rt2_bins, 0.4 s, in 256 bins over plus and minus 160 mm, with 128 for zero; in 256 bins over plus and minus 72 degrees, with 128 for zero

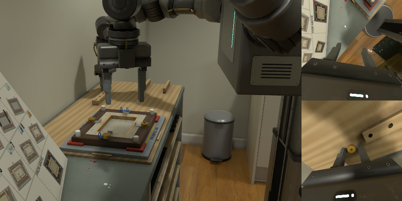R 586 -520 23, 0 0 -100, 39 92 0, 38. L 396 250 236, 0 0 -100, -96 -28 0, 64. Base. Camera 300 968 472, 5 -95 -32, -100 -5 1

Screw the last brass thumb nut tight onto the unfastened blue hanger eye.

0 128 128 128 128 128 128 255 128 128 128 128 128 128 107 128 128 128
